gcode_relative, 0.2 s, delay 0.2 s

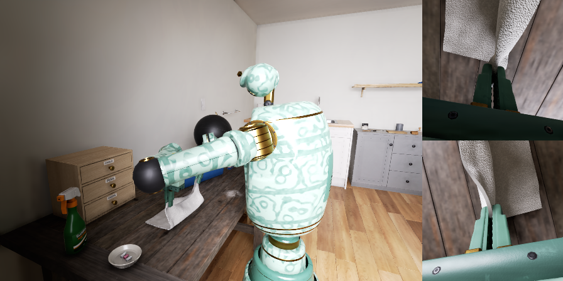R 421 -25 124, 9 47 -88, 100 -4 8, 3. L 429 203 106, 9 -2 -100, -100 2 -9, 5. Base. Camera -95 922 539, 42 -89 -19, -91 -42 0

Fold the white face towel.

T1 G91 G1 X12.2 Y-0.2 Z-6.9 A-0.9 B2.8 C-0.5 S4.2
T2 G91 G1 X9.9 Y-0.1 Z-5.3 A-0.1 B5.8 C0.0 S4.8
